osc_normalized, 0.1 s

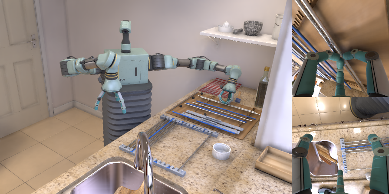R 548 -176 491, 0 0 -100, -5 100 0, 142, tips 0 -82 147, 71 41 147, -71 41 147. L 261 656 272, 29 -37 -88, -54 70 -47, 6, tips 0 16 132, 9 -5 132, -6 -4 132. Base. Camera 1805 -366 1128, -87 25 -42, 27 96 2

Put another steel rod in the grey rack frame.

[0.000, 0.000, 0.000, 0.000, 0.000, 0.000, -1.00, 0.000, 0.000, 0.000, 0.000, 0.000, 0.000, 0.000, 0.000, 0.000, 0.000, -0.002, 0.042, 0.000, 0.000, 0.000, 1.00, 0.000, 0.000, 0.000, 0.000, 0.000, 0.000, 0.000, 0.000, 0.000, 0.000, 0.000, 0.000]
